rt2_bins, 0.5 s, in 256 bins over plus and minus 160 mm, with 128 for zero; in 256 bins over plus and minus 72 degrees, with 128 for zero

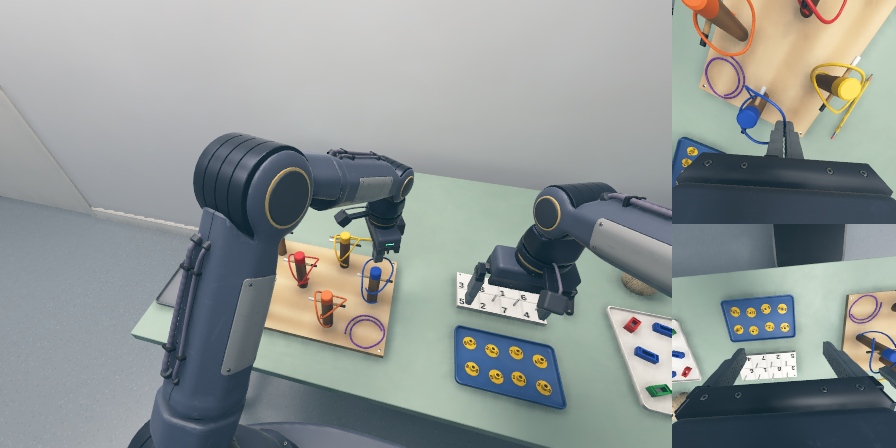R 399 -198 1009, 0 0 -100, 0 100 0, 110. L 519 37 924, 0 0 -100, 92 40 0, 2. Base. Head 14 46. Camera 51 18 1505, 67 17 -72, 24 -97 0

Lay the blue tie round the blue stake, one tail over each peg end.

0 128 128 128 128 128 128 0 128 129 119 128 129 115 255 128 128 128 128 128
